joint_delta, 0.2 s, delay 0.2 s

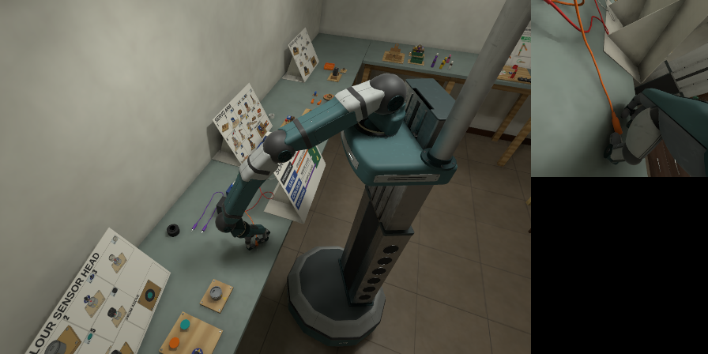R joints -14 105 48 66 158, 442 95 -3, -12 20 -97, -85 -53 0, 19, tips 17 25 107, 17 74 107, 7 43 72. Torso joints 943. Base. Camera 430 766 1043, -2 -72 -70, -100 3 0

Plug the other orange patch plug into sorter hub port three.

R501435589476500496t500501500i500495501m500501502 B500500500
